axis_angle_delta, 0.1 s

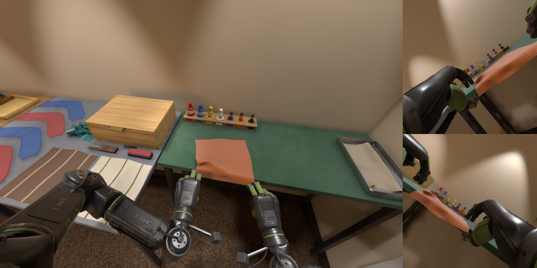R 421 -112 15, 81 20 -55, 52 16 84, 34, tips 15 22 124, 24 71 125, 6 71 125, -10 40 66, -22 39 59. L 425 94 19, 74 7 -67, -67 3 -74, 34, tips 15 -22 124, 24 -71 125, 6 -71 125, -10 -40 66, -22 -39 60. Base. Head 10 42. Camera 104 14 566, 73 13 -67, 18 -98 0

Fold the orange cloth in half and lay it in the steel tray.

right position: 0.2 0.1 -0.5; rotation: 0.26 -0.96 -0.08 6.0; gripper: 3.4; thumb: 0.0 0.0 0.0; index: 0.0 0.0 0.0; ring: 0.0 0.0 -0.1; little: 0.1 0.0 -0.1
left position: 0.3 0.0 -0.5; rotation: -0.16 -0.91 0.40 6.3; gripper: 3.5; thumb: 0.0 0.0 0.0; index: 0.0 -0.1 0.0; ring: 0.0 0.0 0.0; little: 0.0 0.0 0.0
base: 0.0 0.0 0.0
head: 0.1 0.0
